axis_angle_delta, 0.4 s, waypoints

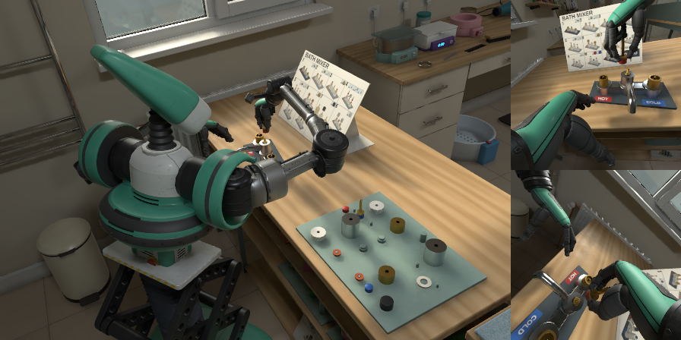R 573 -3 144, -2 0 -100, 54 84 -1, 16, tips 14 30 124, 23 59 125, 6 62 125, -10 43 56, -22 42 51. L 483 149 74, -6 -46 -89, -97 23 -5, 96, tips 15 12 123, 21 -106 124, 4 -106 125, -13 -107 122, -28 -104 102. Base. Camera -574 -740 927, 67 47 -58, 51 -85 -10

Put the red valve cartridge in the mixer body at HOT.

right position: 3.4 5.2 -2.0; rotation: 0.00 -0.23 0.97 3.5; gripper: 0.1; thumb: 0.2 1.0 -0.2; index: -0.1 -0.5 -0.2; middle: 0.0 -0.4 -0.2; ring: 0.0 0.0 0.0; little: 0.0 0.0 0.0
left position: 0.0 0.0 0.0; rotation: -0.99 -0.06 -0.12 0.1
base: 0.0 0.0 0.0
